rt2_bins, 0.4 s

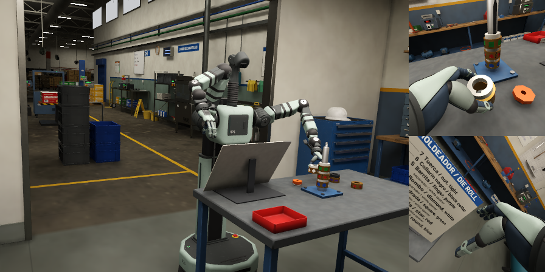R 385 -350 296, 0 0 -100, 100 0 0, 81, tips 13 -10 103, 18 89 104, 3 90 105, -11 90 102. L 459 311 83, 9 -64 -76, -99 -14 0, 52, tips 12 -7 105, 20 -71 105, 5 -72 105, -8 -36 47. Base. Camera 1774 -1180 546, -85 50 -16, 49 87 5

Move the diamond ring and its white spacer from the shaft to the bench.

0 128 128 128 128 128 128 0 128 128 128 128 128 128 128 128 128 128 128 128 122 129 85 128 128 126 138 128 128 128 128 128 128 128 128 128 128 128 128 128 128 128
